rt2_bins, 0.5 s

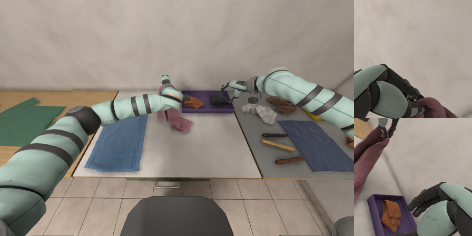R 553 -236 1083, 21 16 -97, 78 57 26, 37, tips 13 14 104, 18 64 105, 3 64 105. L 631 58 1091, 64 18 -75, -72 -21 -67, 0, tips 11 -32 105, 18 -44 106, 3 -45 106. Base. Head 0 45. Camera 107 -2 1439, 66 0 -75, 0 -100 0

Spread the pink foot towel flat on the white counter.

0 128 128 128 128 128 128 136 128 128 128 128 128 128 128 128 128 111 112 128 128 128 128 255 128 128 128 128 128 128 128 128 128 145 145 128 128 128
